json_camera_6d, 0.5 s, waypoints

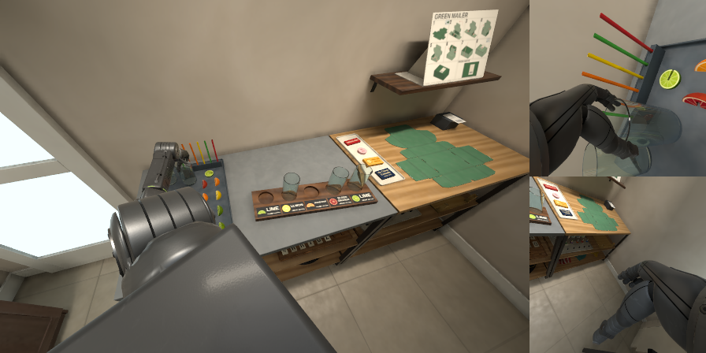R 508 304 98, 0 67 74, 76 -48 43, 81, tips 13 -10 103, 18 89 104, 3 90 105, -11 90 102, -24 88 86. L -399 -58 855, -34 60 73, -12 74 -66, 66, tips 12 -1 105, 20 -79 106, 5 -79 105, -8 -34 53, -17 -33 48. Base. Head 50 48. Camera 1586, 0 -67 -74
{"right": {"position": [0.508, 0.304, 0.098], "rotation": [-0.644, -0.570, 0.510, 0.765, -0.479, 0.431], "gripper": 0.081, "thumb": [0.013, -0.010, 0.103], "index": [0.018, 0.089, 0.104], "middle": [0.003, 0.090, 0.105], "ring": [-0.011, 0.090, 0.102], "little": [-0.024, 0.088, 0.086]}, "left": {"position": [-0.399, -0.058, 0.855], "rotation": [0.934, 0.312, 0.175, -0.121, 0.737, -0.665], "gripper": 0.066, "thumb": [0.012, -0.001, 0.105], "index": [0.020, -0.079, 0.106], "middle": [0.005, -0.079, 0.105], "ring": [-0.008, -0.034, 0.053], "little": [-0.017, -0.033, 0.048]}, "base": [0.000, 0.000, 0.000], "head": [0.870, 0.839]}

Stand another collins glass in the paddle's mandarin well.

{"right": {"position": [0.508, 0.303, 0.099], "rotation": [-0.645, -0.570, 0.509, 0.765, -0.479, 0.431], "gripper": 0.081, "thumb": [0.013, -0.010, 0.103], "index": [0.018, 0.089, 0.104], "middle": [0.003, 0.090, 0.105], "ring": [-0.011, 0.090, 0.102], "little": [-0.024, 0.088, 0.086]}, "left": {"position": [-0.382, -0.085, 0.822], "rotation": [0.933, 0.317, 0.169, -0.129, 0.736, -0.665], "gripper": 0.051, "thumb": [0.013, -0.020, 0.105], "index": [0.019, -0.068, 0.106], "middle": [0.005, -0.069, 0.104], "ring": [-0.008, -0.034, 0.050], "little": [-0.017, -0.033, 0.045]}, "base": [0.000, 0.000, 0.000], "head": [0.870, 0.839]}
